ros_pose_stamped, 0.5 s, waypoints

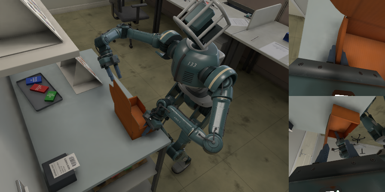R 450 -168 229, -3 68 -73, -91 -33 -27, 50. L 437 104 25, 53 -5 -85, -8 -100 1, 9. Base. Camera 877 647 983, -44 -57 -70, -82 56 7
right_pose: {position: {x: 0.4495, y: -0.1676, z: 0.2291}, orientation: {x: -0.788, y: 0.494, z: 0.210, w: 0.300}}
right_gripper: {position: 0.0505}
left_pose: {position: {x: 0.4374, y: 0.1043, z: 0.0249}, orientation: {x: 0.960, y: -0.036, z: 0.276, w: 0.013}}
left_gripper: {position: 0.0094}
base: {forward: 0.0000, left: 0.0000, turn_left: 0.000}

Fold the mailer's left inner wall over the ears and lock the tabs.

right_pose: {position: {x: 0.4705, y: -0.1646, z: 0.2557}, orientation: {x: -0.669, y: 0.569, z: 0.319, w: 0.357}}
left_pose: {position: {x: 0.4380, y: 0.1042, z: 0.0219}, orientation: {x: 0.960, y: -0.036, z: 0.278, w: 0.013}}
left_gripper: {position: 0.0081}
base: {forward: 0.0001, left: 0.0000, turn_left: 0.000}
